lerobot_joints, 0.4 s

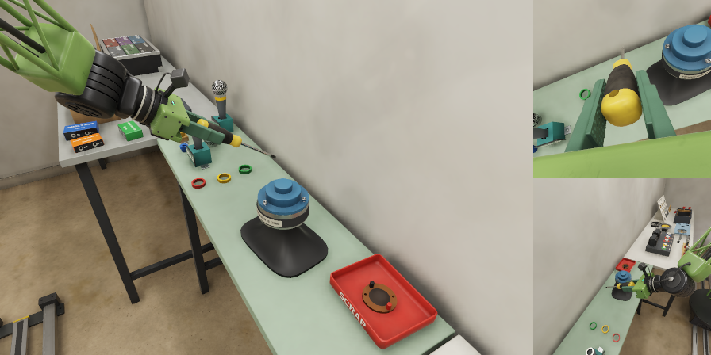R joints -13 41 95 -85 44 -53, 1024 46 219, 60 -57 -56, -72 -69 -6, 33. Torso joints 578. Base. Camera 504 -286 530, 75 33 -57, 39 -92 -2
{"j1.pos": -12.6, "j2.pos": 40.6, "j3.pos": 95.0, "j4.pos": -84.9, "j5.pos": 43.6, "j6.pos": -52.9, "grip.pos": 31, "t1.pos": 578.3, "forward.pos": 0.0, "left.pos": 0.0, "turn_left.pos": 0.0}

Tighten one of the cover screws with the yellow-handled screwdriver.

{"j1.pos": -8.7, "j2.pos": 34.7, "j3.pos": 91.6, "j4.pos": -53.0, "j5.pos": 40.9, "j6.pos": -82.1, "grip.pos": 0, "t1.pos": 578.3, "forward.pos": 0.0, "left.pos": 0.0, "turn_left.pos": 0.0}
